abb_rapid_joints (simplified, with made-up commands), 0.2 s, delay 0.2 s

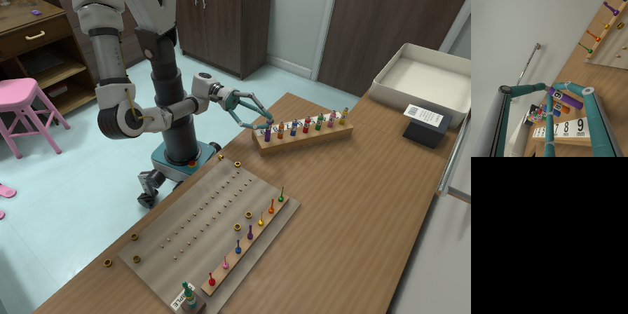R joints 28 35 -96 107 -59 -99 -71, 497 -122 132, 97 -23 -4, -4 0 -100, 19, tips 0 -16 199, 13 8 201, -13 8 201. Torso joints 395. Base. Camera 724 -790 724, -31 60 -74, 89 45 -1
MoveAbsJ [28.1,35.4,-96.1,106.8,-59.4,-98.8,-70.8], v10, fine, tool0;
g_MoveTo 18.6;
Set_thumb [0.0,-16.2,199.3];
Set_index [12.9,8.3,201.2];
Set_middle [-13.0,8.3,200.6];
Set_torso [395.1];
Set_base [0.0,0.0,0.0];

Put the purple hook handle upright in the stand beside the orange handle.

MoveAbsJ [27.0,34.4,-96.2,102.3,-59.9,-97.6,-67.4], v100, fine, tool0;
g_MoveTo 3.8;
Set_thumb [0.0,-11.8,198.1];
Set_index [0.9,4.3,197.6];
Set_middle [-1.6,4.2,196.7];
Set_base [-0.1,0.0,0.0];
